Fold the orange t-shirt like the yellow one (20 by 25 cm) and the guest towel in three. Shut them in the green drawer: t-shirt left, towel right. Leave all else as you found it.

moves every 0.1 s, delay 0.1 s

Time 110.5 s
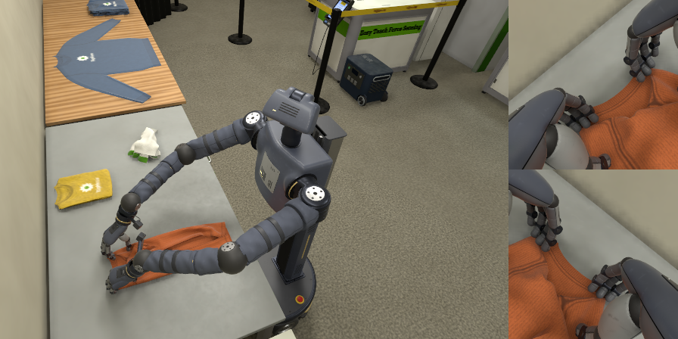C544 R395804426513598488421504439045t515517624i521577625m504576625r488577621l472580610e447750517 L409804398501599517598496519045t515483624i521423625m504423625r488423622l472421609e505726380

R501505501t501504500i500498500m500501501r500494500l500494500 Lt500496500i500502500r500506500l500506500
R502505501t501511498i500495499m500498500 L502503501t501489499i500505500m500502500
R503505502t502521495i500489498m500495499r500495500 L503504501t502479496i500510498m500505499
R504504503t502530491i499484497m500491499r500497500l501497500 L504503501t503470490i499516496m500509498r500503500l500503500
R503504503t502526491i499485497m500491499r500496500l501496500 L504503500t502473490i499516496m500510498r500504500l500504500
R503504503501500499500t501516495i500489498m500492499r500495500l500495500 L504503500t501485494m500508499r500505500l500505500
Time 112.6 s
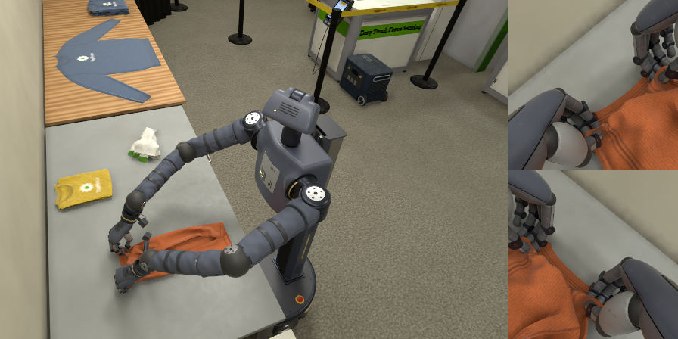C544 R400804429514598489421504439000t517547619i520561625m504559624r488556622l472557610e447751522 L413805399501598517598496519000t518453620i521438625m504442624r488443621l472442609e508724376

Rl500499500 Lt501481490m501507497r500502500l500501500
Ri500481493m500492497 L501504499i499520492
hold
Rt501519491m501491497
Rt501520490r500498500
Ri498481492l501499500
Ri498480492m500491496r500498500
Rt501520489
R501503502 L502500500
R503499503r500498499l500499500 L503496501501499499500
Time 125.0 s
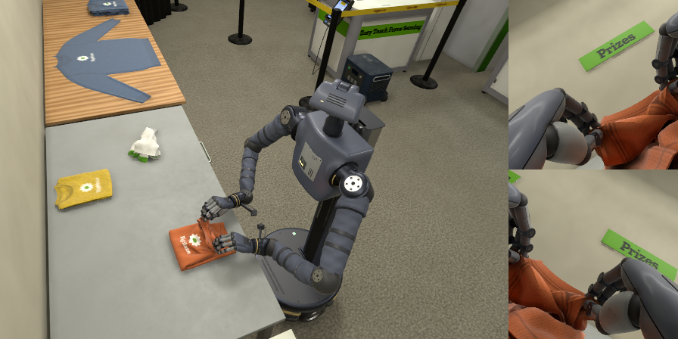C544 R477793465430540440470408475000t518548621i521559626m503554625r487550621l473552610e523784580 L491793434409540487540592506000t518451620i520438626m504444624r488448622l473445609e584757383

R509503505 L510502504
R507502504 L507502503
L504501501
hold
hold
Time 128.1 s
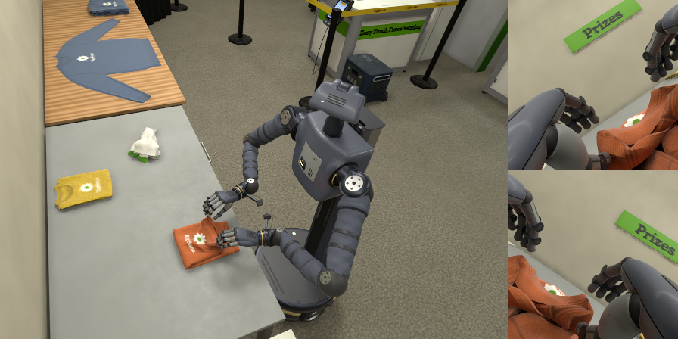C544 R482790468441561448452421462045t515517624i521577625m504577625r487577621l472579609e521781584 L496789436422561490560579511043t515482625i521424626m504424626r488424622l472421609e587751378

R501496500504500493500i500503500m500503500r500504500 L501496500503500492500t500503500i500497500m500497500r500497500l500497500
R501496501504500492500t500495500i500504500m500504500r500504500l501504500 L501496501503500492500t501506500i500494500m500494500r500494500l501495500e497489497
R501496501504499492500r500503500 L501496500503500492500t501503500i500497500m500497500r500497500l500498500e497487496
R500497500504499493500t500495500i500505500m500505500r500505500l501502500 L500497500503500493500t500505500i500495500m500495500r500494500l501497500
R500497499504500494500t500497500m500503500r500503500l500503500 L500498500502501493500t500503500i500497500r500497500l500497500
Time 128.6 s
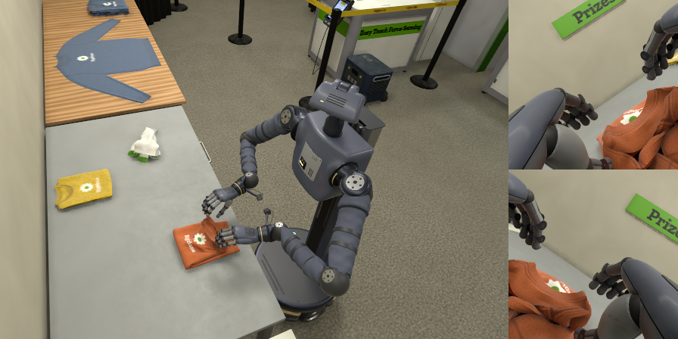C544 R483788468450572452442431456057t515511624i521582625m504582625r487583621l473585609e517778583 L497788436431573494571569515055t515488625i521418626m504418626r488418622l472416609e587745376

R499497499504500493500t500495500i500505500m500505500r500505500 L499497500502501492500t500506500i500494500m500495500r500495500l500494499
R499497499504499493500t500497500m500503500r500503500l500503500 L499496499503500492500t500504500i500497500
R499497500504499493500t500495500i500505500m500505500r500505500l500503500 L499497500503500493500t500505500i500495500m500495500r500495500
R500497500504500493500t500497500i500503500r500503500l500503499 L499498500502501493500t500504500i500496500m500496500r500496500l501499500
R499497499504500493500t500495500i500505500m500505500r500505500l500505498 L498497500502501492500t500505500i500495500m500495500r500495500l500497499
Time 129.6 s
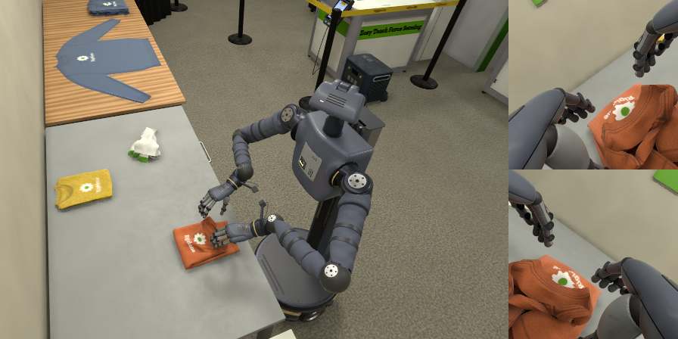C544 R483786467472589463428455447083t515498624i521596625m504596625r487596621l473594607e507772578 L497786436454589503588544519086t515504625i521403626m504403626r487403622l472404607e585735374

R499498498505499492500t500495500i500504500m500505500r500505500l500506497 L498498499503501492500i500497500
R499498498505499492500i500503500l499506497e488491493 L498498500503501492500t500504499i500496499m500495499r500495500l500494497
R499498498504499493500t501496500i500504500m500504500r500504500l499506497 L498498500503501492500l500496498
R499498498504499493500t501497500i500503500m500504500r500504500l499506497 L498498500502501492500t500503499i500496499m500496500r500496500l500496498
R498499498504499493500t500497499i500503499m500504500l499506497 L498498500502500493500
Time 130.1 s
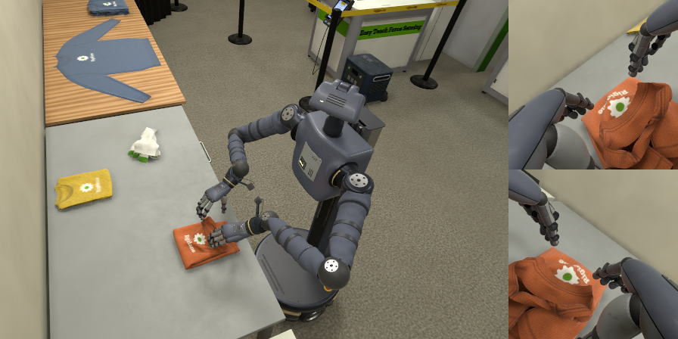C544 R483785467485594471424470443096t515491624i521603625m504602625r487603621l473598605e502768574 L496786436468594508593530519096t515510624i521397625m504396625r487396622l472398603e582729374

R498499499503500495500t500497499r500503500l499505497 L498498500502500494500t500502499
R499499499502500496500i500503499m500502500 L498499500502501495500m500499500r500499500
R499499499502500497500l500502499 L499499500501500496500
hold
hold
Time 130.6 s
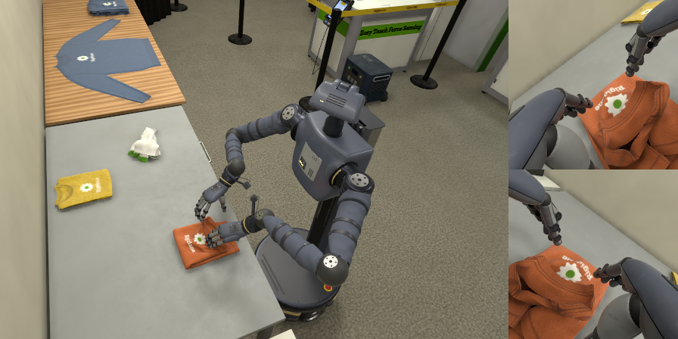C544 R482785466493597475422479441096t515488623i521605624m504606626r487607621l472602603e499765571 L496785437477597511596520519096t515512623i521395624m504394625r487393622l472396603e580725374

hold
L500500500
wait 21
R500501500502499497500 L499501500501501497500
R500503499504498494500 L499503500501502493500
R499504498506498493500 L498504500502502491500e491486503
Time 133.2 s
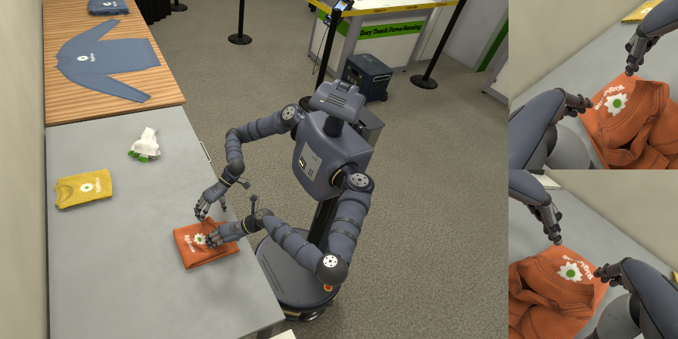C544 R482785466495597476422481440096t515487623i521606624m504606625r487607621l472604602e499765571 L496785437479597512596519519096t515512623i521395624m504394625r487393622l472396603e580724374

R499505498507498491500 L498506500502502489500e489485504
R499505498508498490500 L498506500502502488500e488487505
R499505498508498490500e493491488 L498506501502502487500l500499500e488490506
R500506498507498491500 L498505501502502488500
R501505499506498492500 L499504501502502491500
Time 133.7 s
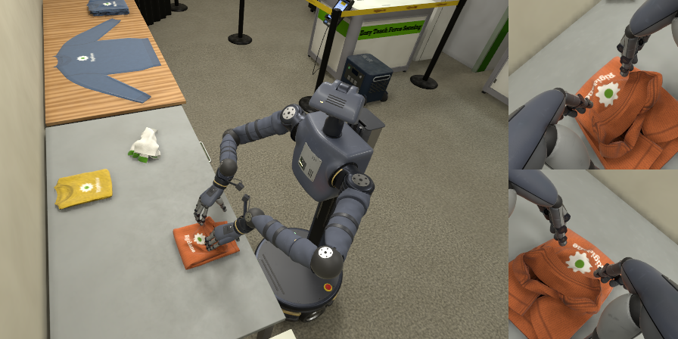C544 R482788466511599489423502436096t515487623i521606624m504606625r487607621l472604602e495762565 L495789437499599515599498516096t515512623i521395624m504394625r487393622l472396603e574718376

R504504501504499494500 L503504501501501493500
R507502503503499496500 L507502503501501495500
R512502506503499497500 L512502505500501496500
R515502507502500498500 L516502507500501497500
R517502508501500499500 L517502508500500498500
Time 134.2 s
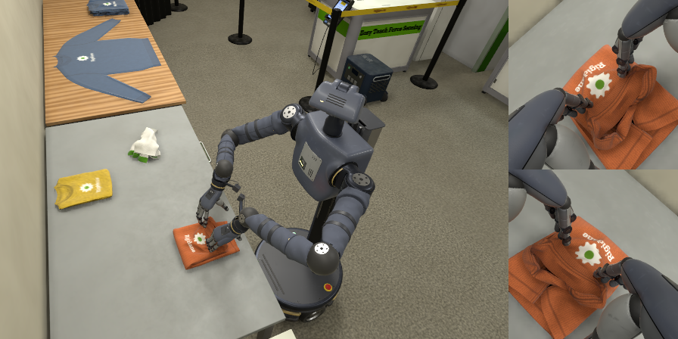C544 R486790467522598497425515435096t515487623i521606624m504606625r487607621l472604602e494761563 L498790438512598517598485513096t515512623i521395624m504394625r487393622l472397603e572717378

R518502508501500499500 L517501508501500498500
R517501507 L517501508
R515502507 L516502507e505498498
R515503507 L515503506
R514503507 L514502506
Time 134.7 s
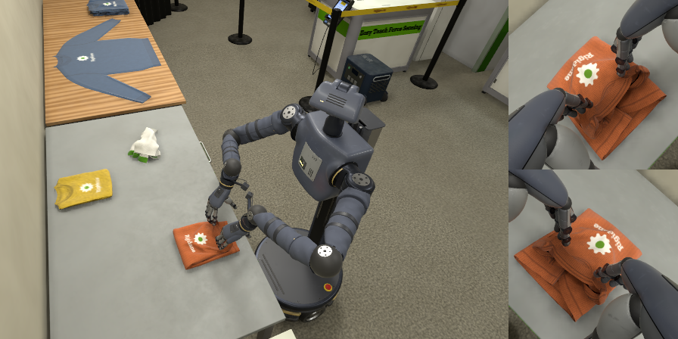C544 R495791471523597498425517435096t515487623i521606624m504606625r487607621l472604602e496763566 L507791442515597518598483512096t515512623i521395624m504394625r487393622l472397603e574717376

R514502507 L515503507
R515502506 L515503507
R515502506 L514503507
R515503507 L514503506
R516503507 L516502507
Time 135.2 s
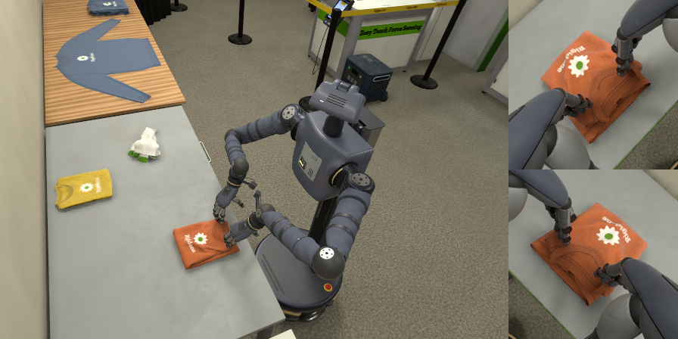C544 R502792475523597498425517435096t515487623i521606624m504606625r487607621l472604602e498765568 L515793446515597518598483513096t515512623i521395624m504394625r487393622l472397603e576719375

R517502508 L517502507
R517502508 L518503508
R517503508e502501505 L518503508e501502500
R516502507 L516502507
R512501505 L512501506
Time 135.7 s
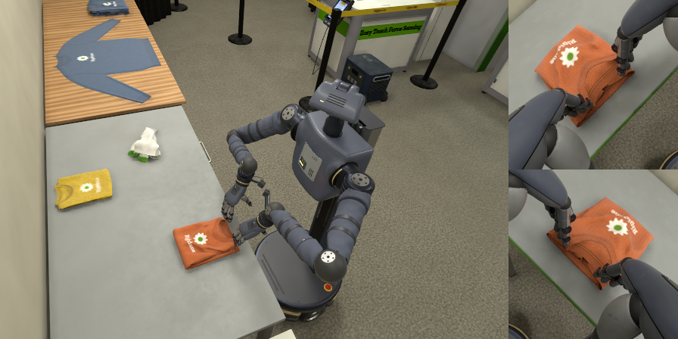C544 R511794479523597498425517435096t515487623i521606624m504606625r487607621l472604602e500767571 L524794450515597518598483513096t515512623i521395624m504394625r487393622l472397603e578721375

R507500503 L507500504500500500500
R503497501 L503497501499500501500
R501491501499500502500 L501491500499500502500
R501487500498499503500 L500487500500500503500
R501485501497499503500 L501485500500500504500
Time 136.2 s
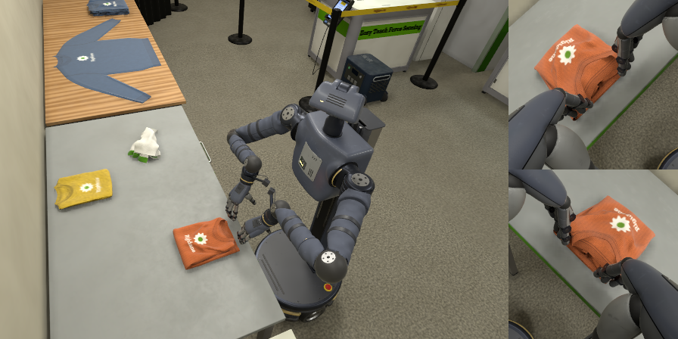C544 R515793480522597498425516435096t515487623i521606624m504606625r487607621l472604602e501767571 L527793451513598517598484513096t515512623i521395624m504394625r487393622l472397603e578721374

R500486501497500503500 L501486500499500504500
R500488500 L501488501499500503500
R500490500499500502500 L500490501500500503500
R500494500
hold
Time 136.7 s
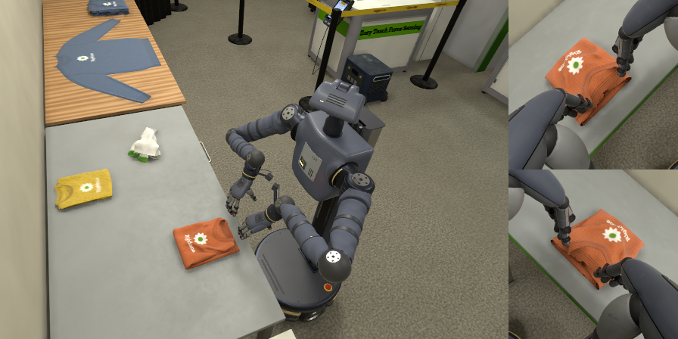C544 R515786480518598494425509434096t515487623i521606624m504606625r487607621l472604602e499766571 L527786451507598517599491513096t515512623i521395624m504394625r487393622l472397603e581719373

hold
L500500500
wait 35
B500500496
B500500489
B500500480
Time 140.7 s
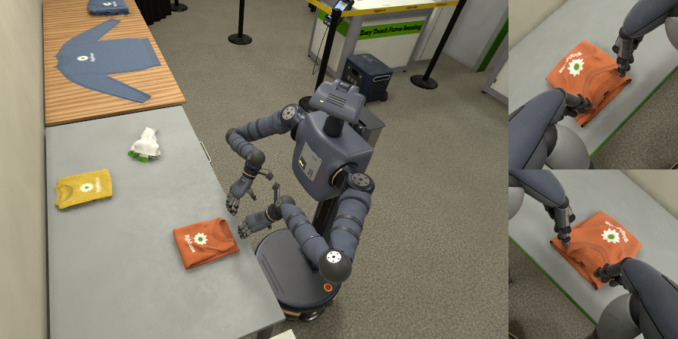C544 R514785481517598494425509435096t515487623i521606624m504606625r487607621l472604602e499765571 L527786452506598517599491512096t515512623i521395624m504394625r487393622l472397603e580719373

B500500473
B500500467
R500500501 B500500461
B500500455
L499500501499501500500 B500500448
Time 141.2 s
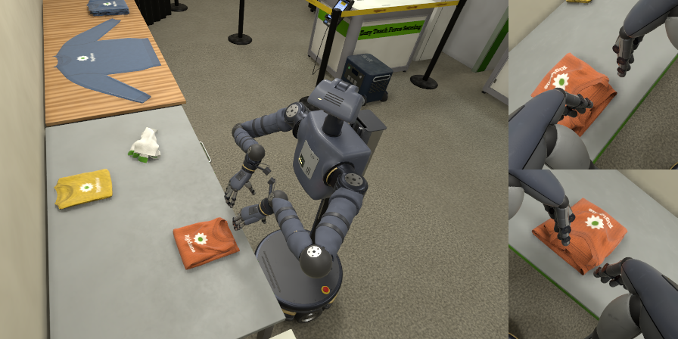C544 R512785491516598492418509444096t515487623i521606624m504606625r487607621l472604602e506765581 L521786461508598516600491501096t515512623i521395624m504394625r487393622l472397603e567719376

B500500443
L500500501500500500500 B500500438
B500500433
B500500428
R500500501 B500500424
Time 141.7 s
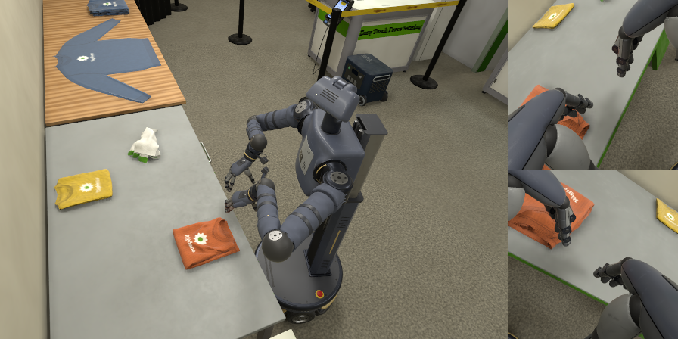C544 R510785512514598489407509464096t515487623i521606624m504606625r487607621l472604602e524765601 L512786481512598513597491478096t515512623i521395624m504394625r487393622l472397603e539719388

B500500421
L500499501 B500500419
B500500417
B500500415
L500500500 B500500413
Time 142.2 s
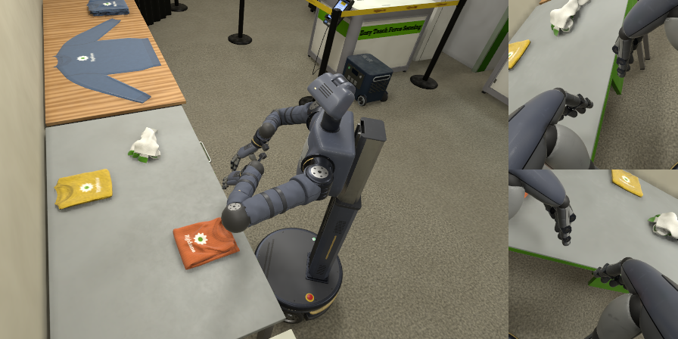C544 R516785540510598485401509493096t515487623i521606624m504606625r487607621l472604602e555765620 L508785509515598509586491450096t515512623i521395624m504394625r487393622l472397603e507719412

B500500413
B500500413
B500500414
B500500416
B500500418
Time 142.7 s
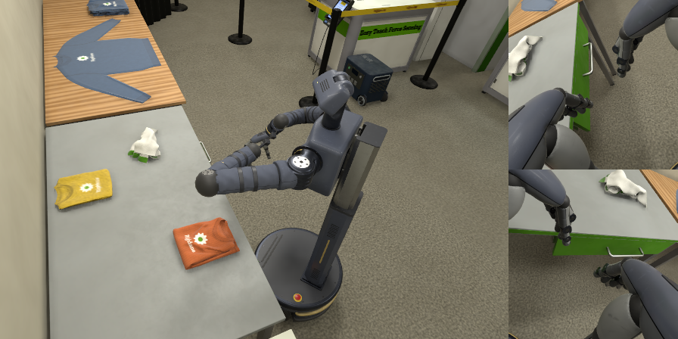C544 R530785566505598483403509524096t515487623i521606624m504606625r487607621l472604602e592765630 L513785539517598504566491426096t515512623i521395624m504394625r487393622l472397603e481719447

B500500420
B500500423
B500500428
B500500432
L500500499 B500500436
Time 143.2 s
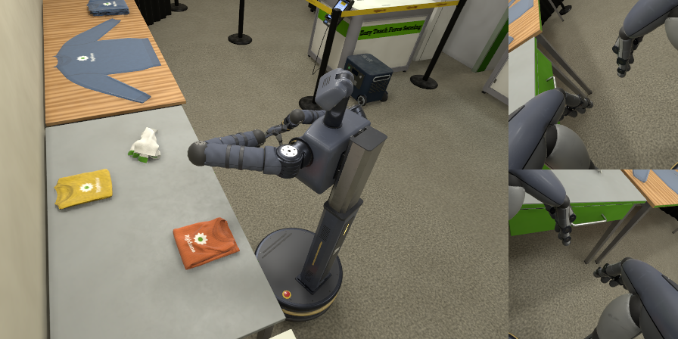C544 R549785584500598482414509551096t515487623i521606624m504606625r487607621l472604602e628765628 L526785563518598499543491410096t515512623i521395624m504394625r487393622l472397603e469719485

B500500441
B500500447
B500500453
B500500460
R499500499 B500500466
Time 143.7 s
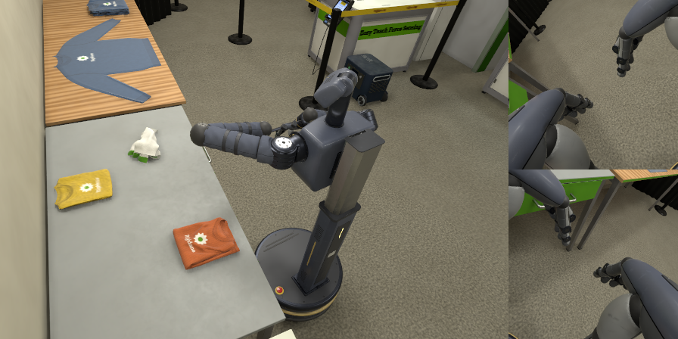C544 R566785593496598482426509567096t515487623i521606624m504606625r487607621l472604602e652765620 L538786577517598495524491403096t515512623i521395624m504394625r487393622l472397603e467719513

B500500473
L499500499 B500500480
B500500487
R499499499 B500500493
B503500498
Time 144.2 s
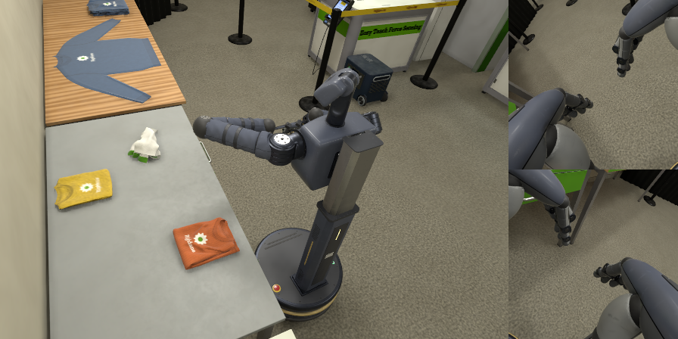C544 R572785596495598483432509572096t515487623i521606624m504606625r487607621l472604602e662765615 L544786582517598494516491402096t515512623i521395624m504394625r487393622l472397603e468719526

B508500501
B515500501
R499501502 B523500500
B530500500
B536500500
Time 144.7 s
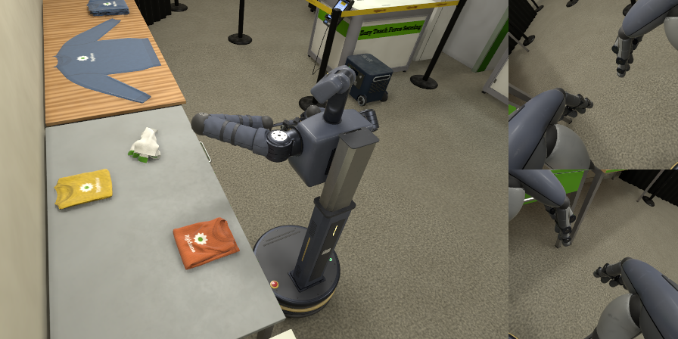C544 R569785602495598483432509573096t515487623i521606624m504606625r487607621l472604602e659765620 L540785589517598494516492402096t515512623i521395624m504394625r487393622l472397603e465719531

B542500500
B548500499
B553500499
B558500499
B563500500
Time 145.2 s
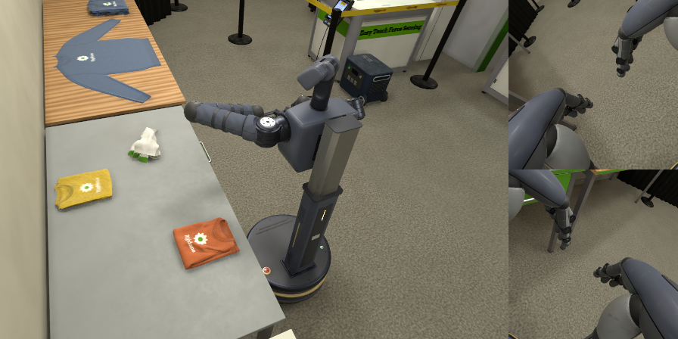C544 R558785624495598483432509573096t515487623i521606624m504606625r487607621l472604602e649765640 L529785611517598494516492402096t515512623i521395624m504394625r487393622l472397603e454719552

B567500499
B569500499
B571500499
B573500499
B574500499
